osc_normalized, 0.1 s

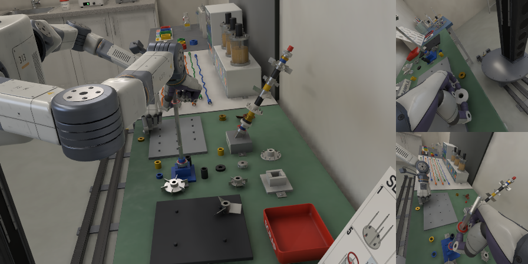R 473 20 219, -25 27 -93, 64 77 4, 16, tips 18 25 107, 17 68 108, 7 44 67, -10 41 60, -21 40 54. L 356 343 3, -9 1 -100, 0 100 1, 20, tips 17 -22 106, 17 -71 107, 7 -44 65, -10 -41 59, -21 -40 53. Camera 491 -976 612, 3 90 -43, 99 -8 -9

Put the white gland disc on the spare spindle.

[-0.002, 0.000, -0.111, 0.000, 0.000, 0.000, 0.73, 0.000, 0.000, 0.000, 0.000, 0.000, 0.000, 0.000, 0.000, 0.000, 0.000, 0.000, 0.000, 0.000, 0.000, 0.000, 0.000, 0.000, 0.000, 0.000, 0.000, 0.000, 0.90, 0.000, 0.000, 0.000, 0.000, 0.000, 0.000, 0.000, 0.000, 0.000, 0.001, -0.006, -0.007, 0.000, 0.000, 0.000]
